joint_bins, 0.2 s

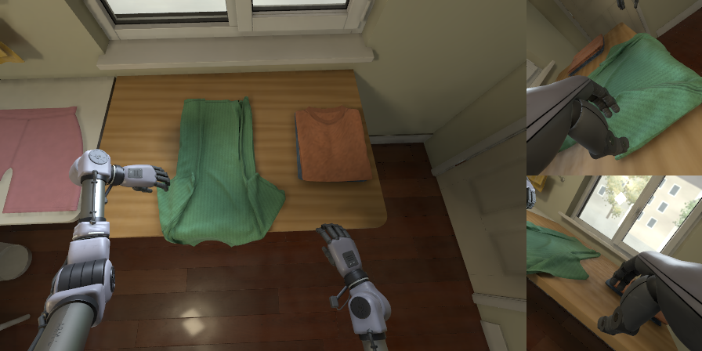R joints -45 4 125 55 -18 -52, 285 -199 92, 49 21 -85, 83 20 52, 55, tips 15 12 125, 24 82 126, 5 82 125, -14 82 122, -35 82 110. L joints 23 26 64 64 -91 -92, 487 372 70, 2 -6 -100, -15 99 -7, 43, tips 15 -18 124, 23 -76 125, 5 -76 125, -13 -77 122, -34 -77 109. Torso joints 619. Base. Camera 216 -2 866, 36 -1 -93, -4 -100 0

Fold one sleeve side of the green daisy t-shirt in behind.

128 128 128 129 128 127 145 128 128 128 128 128 128 128 128 128 128 128 128 128 128 128 156 118 76 104 128 90 114 128 128 128 128 128 128 128 128 128 128 128 128 128 128 128 128 128 128 128
